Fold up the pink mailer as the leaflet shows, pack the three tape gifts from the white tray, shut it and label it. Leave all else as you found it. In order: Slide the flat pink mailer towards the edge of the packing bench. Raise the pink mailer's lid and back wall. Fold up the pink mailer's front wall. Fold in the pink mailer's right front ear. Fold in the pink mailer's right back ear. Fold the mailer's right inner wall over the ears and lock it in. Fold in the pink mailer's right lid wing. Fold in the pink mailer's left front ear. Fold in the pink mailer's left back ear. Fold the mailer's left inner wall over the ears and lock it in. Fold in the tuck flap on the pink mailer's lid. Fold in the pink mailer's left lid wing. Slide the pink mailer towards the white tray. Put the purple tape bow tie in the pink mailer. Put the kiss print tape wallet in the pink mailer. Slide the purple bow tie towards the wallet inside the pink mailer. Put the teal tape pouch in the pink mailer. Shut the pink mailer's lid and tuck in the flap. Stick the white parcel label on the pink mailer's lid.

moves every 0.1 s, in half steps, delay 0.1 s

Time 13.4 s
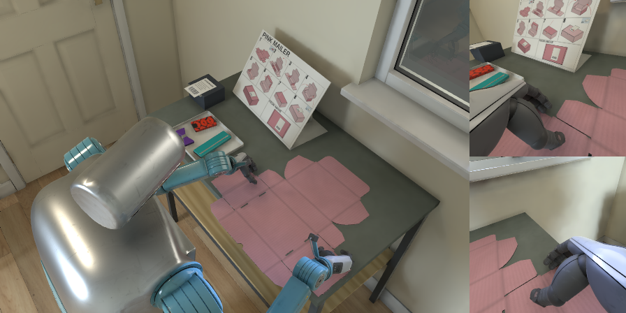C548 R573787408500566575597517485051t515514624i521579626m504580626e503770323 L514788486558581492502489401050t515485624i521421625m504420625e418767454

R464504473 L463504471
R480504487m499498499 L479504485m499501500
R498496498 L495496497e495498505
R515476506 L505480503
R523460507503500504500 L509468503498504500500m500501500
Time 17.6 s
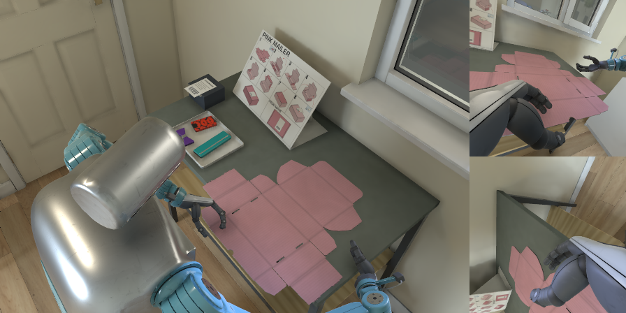C548 R588775405473489596537591521051t515514624i521579626m504579625e522761331 L482783427540556428417490445049t515485624i521421625m504421625e380739483

L505530507500502500500
L505536505
R500502502 L505536505
R495502521 L507534505
R489502544 L507534507m499498500
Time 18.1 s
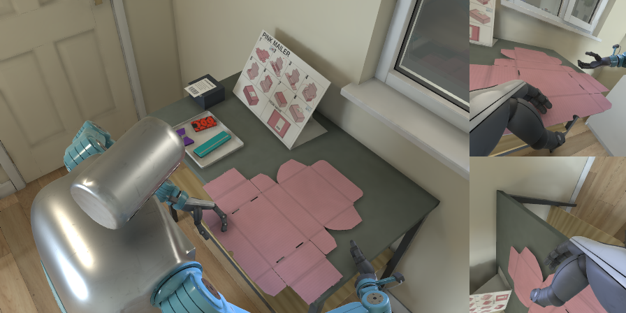C548 R588775405473489596537591521051t515514624i521579626m504579625e522761331 L483790428540556427416490446049t515485624i521421625m505422625e383740484

R484502565 L505522505
R480504578500502500500 Lm499497500
R478504580e495498533
R478504578e505494519 Lm500497501
R479502572e508492515 L500502502
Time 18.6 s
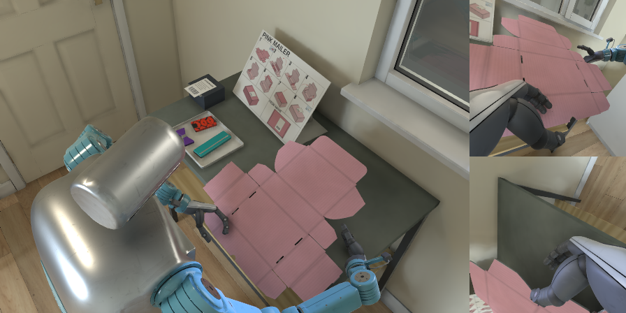C548 R584776420474489596536591521051t515514624i521579626m504579625e520761339 L484795429540556428416490446049t515485624i521421625m504422625e384742482

R478504566e507494517 L500500502
R479502558e505492517 L500486500
R482502551e506492515 L497470496
R487502532e505494509 L502458498
L511454504500498500500
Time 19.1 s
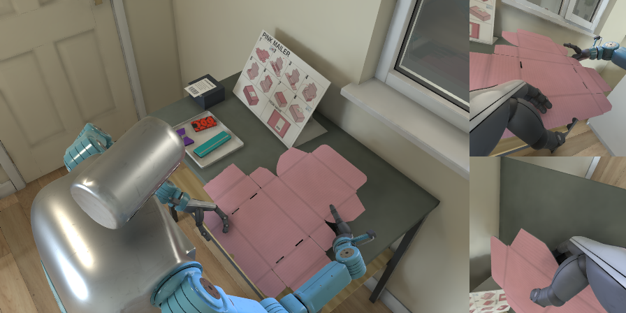C548 R578777439474489596537591521051t515514624i521580626m504579625e522759344 L483791429540556428416490446050t515485624i521421625m504420626e383740483

L523462505502494498500m500501500
Ri500499500 L532478497502488498500
R500500500 L545492489503480495500
L558498485507474493500e536564460
L566498484507468493500e547574448
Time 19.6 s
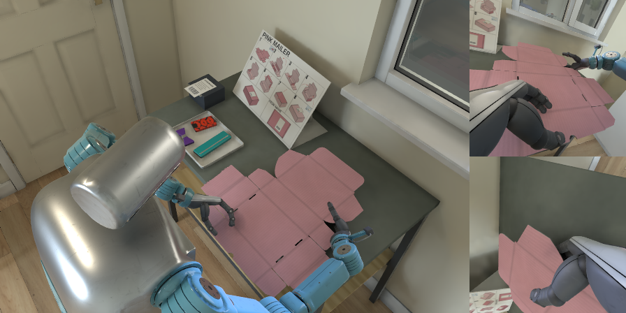C548 R577777441474489596537591520051t515514624i521580626m504579625e522758344 L490784428547557433421493439050t515485624i521421625m504420626e387743483

L568498483507466493500e553576437
L568500481509464491500e555574427
L570500481509464491500
L572500479507466493500
L572500481507466493500
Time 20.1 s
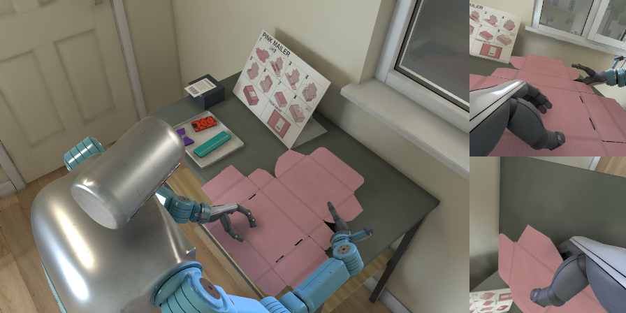C548 R577777441474489596537591520051t515514624i521580626m504579625e522759344 L510784425569556455443503418050t515485624i521421625m504420626e401762466

L570500481509466493500
Ri500499499 L566500480509468493500e575522424
L556502483507472493500e568508443
L545506487505478493500e552502454
L527516494
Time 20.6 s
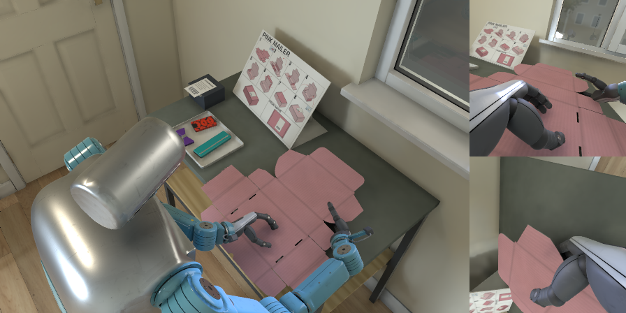C548 R577777441474489596537591520050t515514624i521579625m504579625e522759344 L528784421582554481470512405050t515485624i521421625m504420626e420770445

L514530496502494500500
Ri500499501 L504536499
Ri500499501 L500538498
L500532498m499501500
R502498502
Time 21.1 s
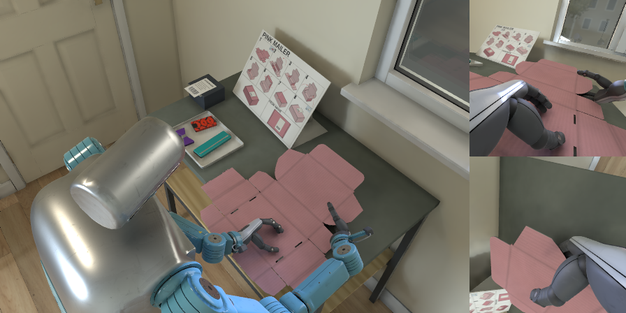C548 R577777440474489596536591520052t515514624i521581625m504580625e522758344 L532789420584552488477515404050t515485624i521421625m505420626e424770439

Ri501497500 Lt496501500
Rm500498500 L500518500t495502500m498503500
Ri500496500
R498492498505498495500 L500520500t494502500m497504500
R491484495513494490500 Lt493503500
R485476492520490485500 L500524500t492503500m497504500
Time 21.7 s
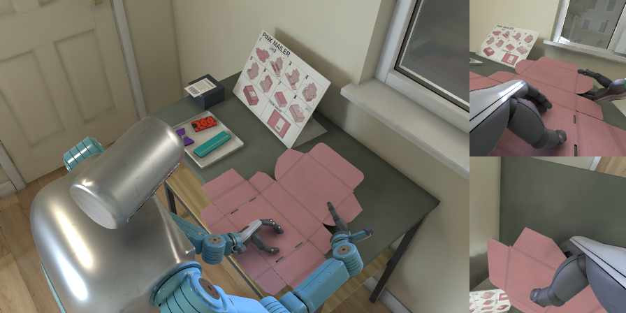C548 R577776440473488596538590522051t515514624i521580626m504580625e522759344 L532790420585551488477515404050t519485624i521421625m506419625e423771439

R480470491525488480500m499498500e487514482 Lm497505500
R478470487527488478500i500497499e490512475 L500526500t491503500m496505500
R479472481527488476500i500497499e488510477
R479476481522486472500 Lt490503500m496505500
R479482481518486471500 Lt490503500
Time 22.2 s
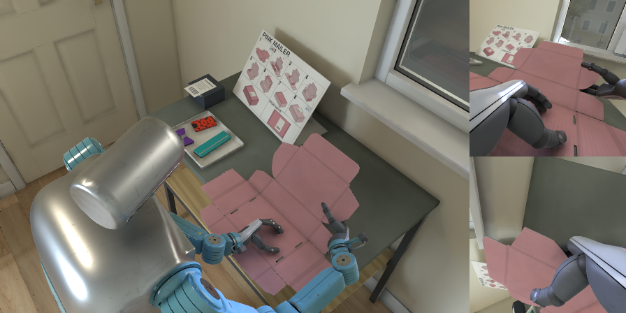C548 R571768437461474588550575544050t515514624i521579625m503580625e519762339 L532790420585551487477515404050t518485624i521421625m505419625e423771439

R479484483516486469500m501497500 Lt489503500m496506500
R479486483513484468500
R479490483511484468500i500499500 Lt488503499
R479492483509484468500
R477494481509484468500 Lm497506500
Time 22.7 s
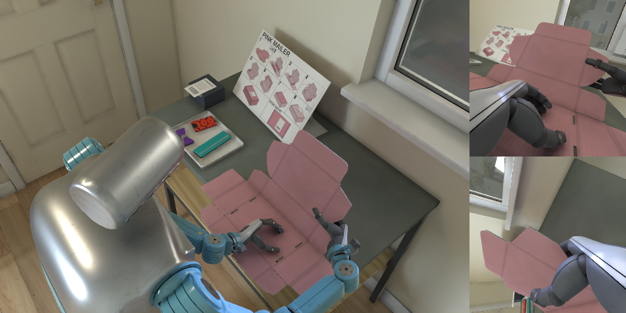C548 R565764431442477578561551560050t515514624i521578625m504579626e517763337 L532789420585550487477515404050t517485625i521421625m504420625e423770439

R479494481511484468500i500499501 Lt488503499
R479496481509484468500i500500501 Lm497506500
R479498481509484468500m499498499 Lt487503499
R479500481507482467500 Lm497506500
R479502481507482467500 Lt487503498
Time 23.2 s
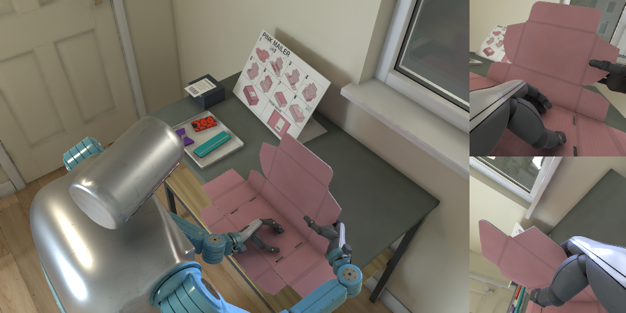C548 R558763426427491567564525573050t515514624i521579626m504580626e518763335 L532789420586550488477515404050t517486625i521421625m504420625e424770439

R479504481507482469500
R479506481507482469500 Lt486503498m498507500
R481506481509482468500
R481508481510482470500i499500499 L496530499497502507500
R481510481508482471500
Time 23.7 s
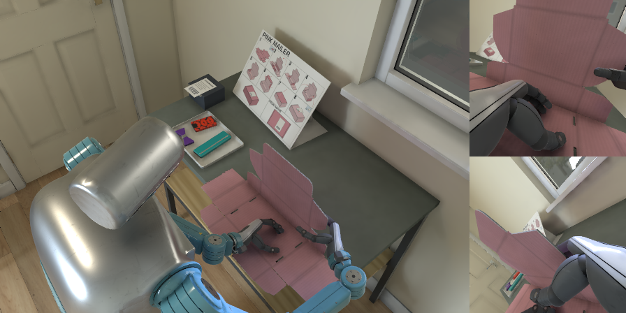C548 R551764420417511555555501583050t515514624i521579626m504580625e519762333 L532789421586550488478515404051t516486624i521421625m504421625e424770439

R481514483508480471500 Lt485502499
R483516482510480470500
R485516484510480470500 Lt485501499
R485518484509480468500i501500500
R488520486509480468500
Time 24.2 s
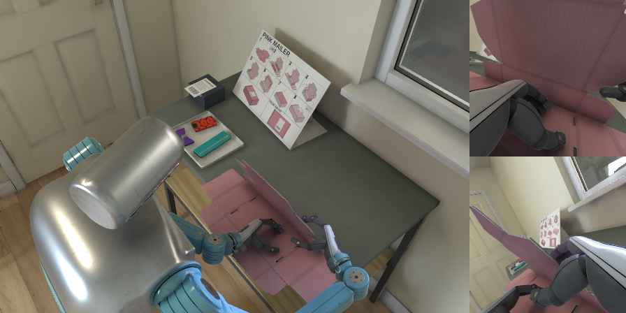C548 R546768415414530542537480591050t515514624i520579625m504579625e521761333 L532789421586550488478515404050t516486624i521421625m504420625e424770439

R488520488510482470500
R490518489510482470500m500497500 L498530498t484501498
R490518489508480471500
R493518491508480471500
R495518493506484475500
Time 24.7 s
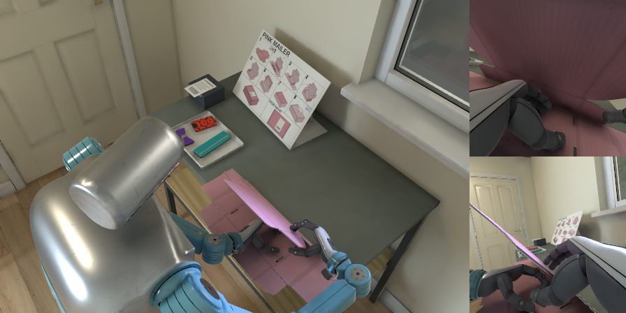C548 R543773411420551531512464592050t515514624i521579625m504579625e523760333 L532789421586550488478514404050t516486624i521421625m504420625e424770439

R497514494503488481500
R497508496502492488500m500498499 Lt484501498m498507499
hold
hold
Rm501499500 Lt483501498
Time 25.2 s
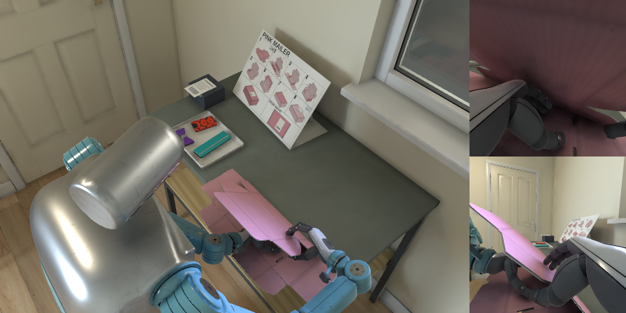C548 R541776409426563526497459591050t515514624i521579625m504579625e524759333 L532789421586550488478514404050t516486624i521421625m504420625e424771439

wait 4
Lt483500498m499507500
hold
hold
Rm499499500 Lm499506499
Rm499499501
Lt482501497
hold
hold
Lm498506500
hold
R502502502498500502500 Lt482503498i500498500m498504500
R505500503497504509500 Lt482510498i500492500m498497501
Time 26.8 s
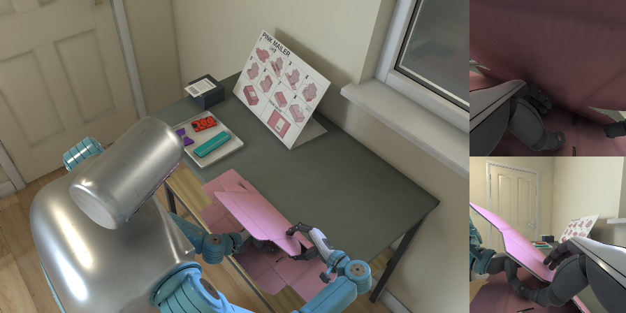C548 R542776409426562526498459591050t515514624i521579625m504579626e524759333 L532789420586550487478514404049t515485624i521421625m504422625e424770439

R507494505496510515500m500499499 Lt482517497i500487500m497490501
R507490509493516523500 Lt482526496i500484500m497485502
R510486511492518529500 Lt482532493m497481501
R514486512491518532500 Lt482534492i500491500m497477500
R516488512489518532500 Lt482531490m497477498
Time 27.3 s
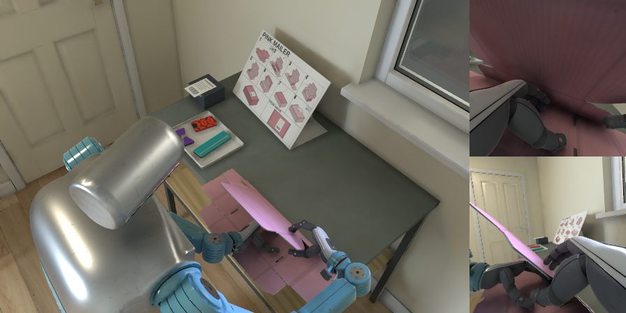C548 R543773411420551531513464592050t515514624i521579625m504579625e523760333 L532789421586550487478513403069t517491625i521404626m504411626e423770439

R516488514489520534500 Lt480524490m497481497
R517488516489520534500 Lm498488497
R519490517491520532500m501500500 Lt478513492m498495498
R519492517491520532500 Lt477510493m499500500
R521496519490520530500 Lt488495501m500504502
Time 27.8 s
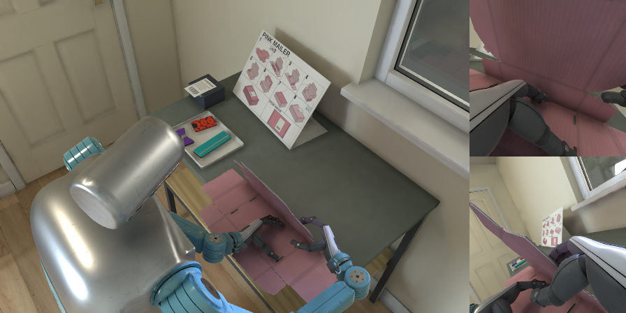C548 R547769415414529542538481591050t515514624i521579625m504579625e521761333 L533790420585551486477511403096t519515622i521399626m503387623e424771439

R526498522490518528500 Lt495485504i500505501m500509503
R535504529490518530500 Lt496475505i500510502m500513503
R544508536491518532500 Lt495468505i499515503m499516503
R544510538492516529500m499500500 Lt494473503i499510501
R539510532493514523500 Lt492483502i500503501m497510502
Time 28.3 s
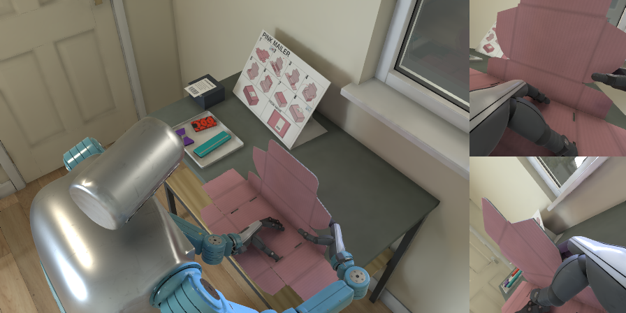C548 R555768422417509555555502583050t515514624i521579625m505579625e522760338 L532791419585551486477512404089t524503626i521408628m507391625e423771438

R534508513495510517500 Lt491492500i500498499m497507501
R535506491498506510500 Lt491501500i500495499m497505501
R545502463499504504500 Lt490503500i500497499m497504501
R555502439 Lt490504500i500494499
R556502431500500498500 Lm497503500
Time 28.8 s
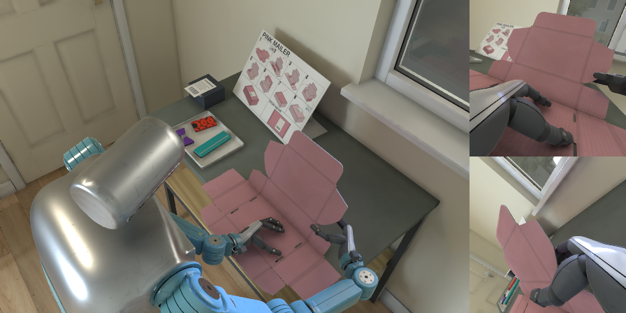C548 R564769425421499561560513579050t515514624i521579625m504579625e527756341 L532791420585551487477514404072t526491627i520413629m507395626e423771439

R547500436501500494500 L498516500t490503499
R523500450502502488500 L496498501t490502499i500497499
R498502464503502481500 L496476501
R477502469504502473500 L496468503505506503500t492503500i500497499e501496520
R465500469507504467500 L497474507509512503500t496514498i501489497m499501500
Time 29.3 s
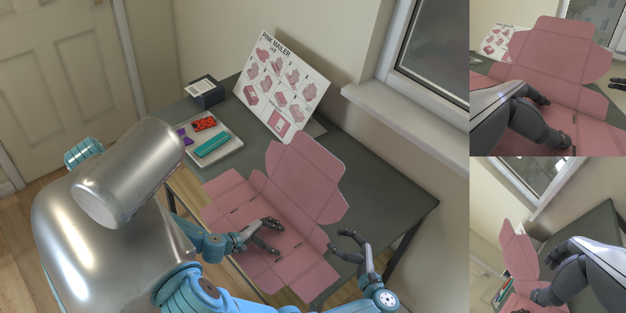C548 R574769408422505562562507578050t515514624i521579625m504579625e531753335 L532789420584552487477513404074t519493627i520410628m505398626e423771439

R459502470509504464500 L496486513511520504500
R459502470508504462500e454532450 L496494515515526508500t499510498
R461502470508504462500 L495498519519530507500
R461502468508504462500 L495498519519532507500
R459502470509504464500 L495498517520532509500
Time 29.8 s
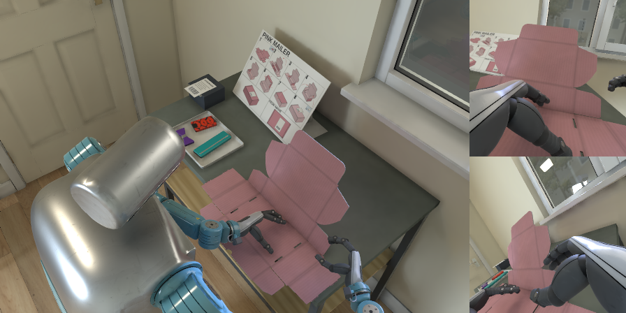C548 R564770400430527566563481575050t515514624i521579625m504579625e518762321 L531785423578559478458523412090t515507625i521404627m504399626e422767451

R457502470509502464500 L495498517520532509500e498466567
R459502470508502462500 L495498519520532509500
R457502470508504462500 L495498519520534509500
R447504474508504462500 L495498519517534507500
R436508479509504464500 L493498519519532507500
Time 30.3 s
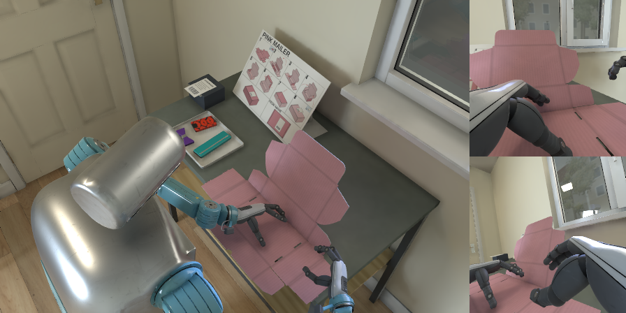C548 R555771393443542571556457571050t515514624i521579625m504579625e504768312 L529785427566568469435532431091t515507625i521404627m504399626e421758468

R418514492509502466500 L495496517520532509500
R401518503507502467500 L495498517520532509500
R393520512507502469500e399500473 L495498517520532509500e518438550
R391520517508502471500e410486455 L495498517520532509500e521432547
R391520517506502473500e416478454 L497498517520534509500
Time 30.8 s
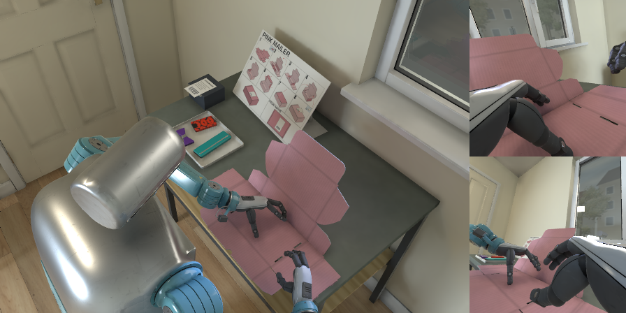C548 R531775391464554576539434565050t515514624i521579625m504579625e480771306 L527785432549580465414536464091t516507625i521404627m504399626e423745481

R393520516506502475500e424472455 L497498517520534509500
R407518514507502477500e441474460 L494498515520532509500
R429514509503502481500e459478470 L494498515520532509500
R458508506502500490500e477486483 L496498515520532509500
R484502502e493494495 L496496515520532509500
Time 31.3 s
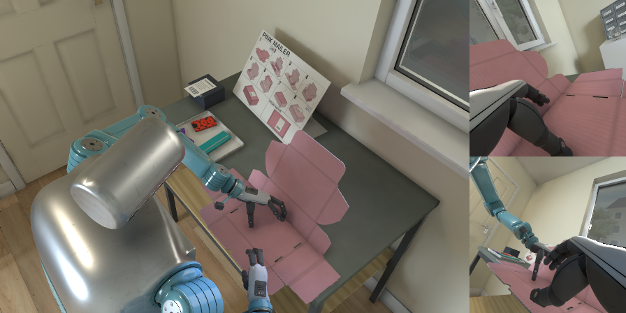C548 R507780395478556580524424560050t515514624i521579625m504579625e462764295 L524785436532589468406533498091t515507625i521404627m504399626e430726490

R498502500e502500498 L496498515520532509500
L496498515520532509500
L496498515520534509500
L494498515520534509500
L494498513520532509500
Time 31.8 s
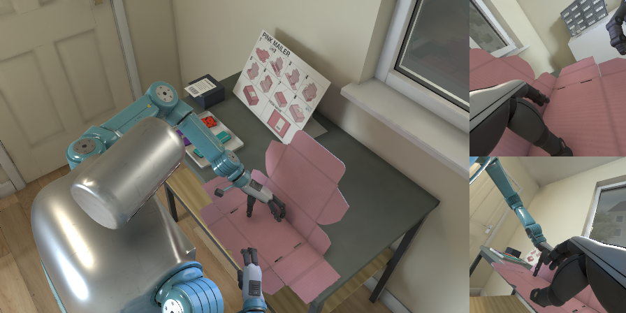C548 R504780395479556580523423560050t515514624i521579625m504579625e461764294 L523785441516596478408523532091t515507624i521404627m504399626e442703490

L494498513520532509500
L494498513520532509500
L494500513520530509500
L496502511517526507500e528472469
L497506509513520506500e516492483
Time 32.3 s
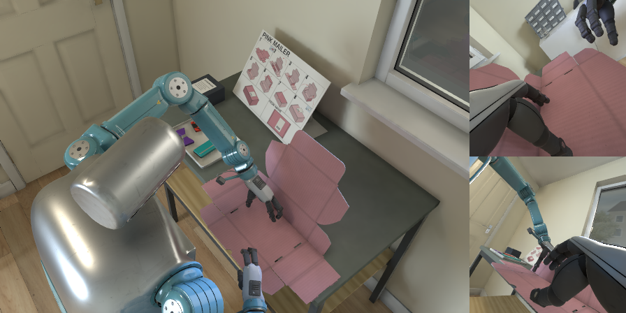C548 R505780395479556580523423560050t515514624i521579625m504579625e461764294 L521784445505600493420508560091t515507624i521404627m504399626e455686480

L497520507507512505500e506514497
L498532502504506501500e506530501
L500540500e505538503
L500540500
L498528500
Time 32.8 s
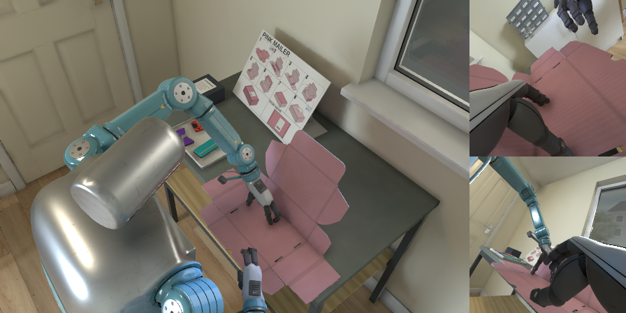C548 R505780395479556580523423560050t515514624i521579625m504579625e461764294 L520790447501600499427501569091t515507624i521404627m504399625e458690478

Li500494498
L496526501501500504500t500498500i500493497
Li500492496
Li500491496
Lt500496501i500493496
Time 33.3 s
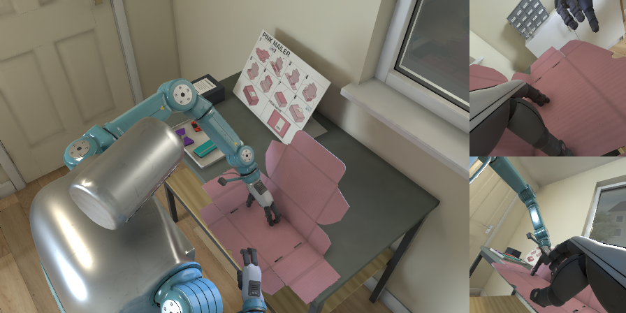C548 R504780395479556580523423560050t515514624i521579625m504579625e461764294 L520790446502600499427502569094t515509624i521401626m504400624e457691479

Li500498499m500498502
R503502504 Lt500495502i500503502
hold
Lt500494502
Lm499497502
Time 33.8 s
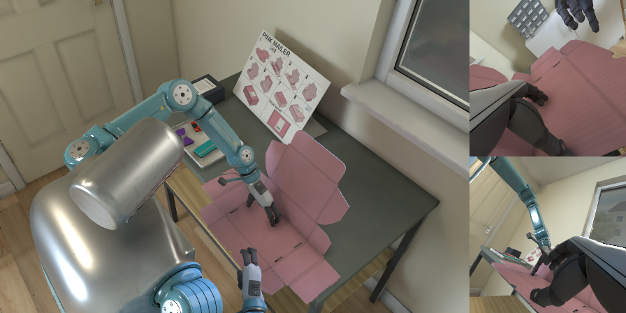C548 R504780395479556580523423560050t515514624i521579625m504579625e461764295 L521790446503600499427503569095t515509624i521397625m505400625e457691479

Lt500494501
R501508504 Lt500497501i500498500m499494502
R496530513500502500500e501504506 Lt500498501m499493502
R493548521e507506507 Lm499492501
R495550523e510508513
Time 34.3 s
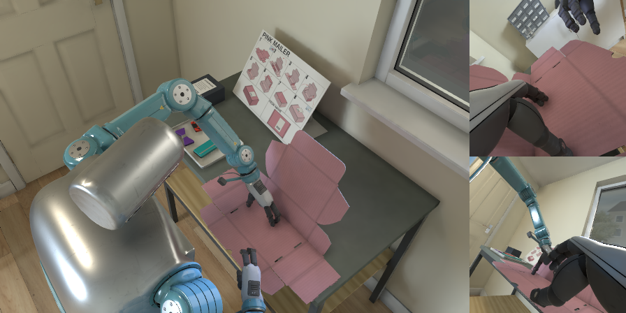C548 R504783396479556580523423560050t515514624i521579625m504579625e461764295 L520790447503600499427503569095t515508624i521397625m505400626e457691479

R506538525e517510516 Lt500499500m498491500
R521520529498502500500e525514518 Lm498490500
R529502528e529514516 Lt500499500
R523486521e525508506 Lt500500501m498489499
R516468514 Lm498488499
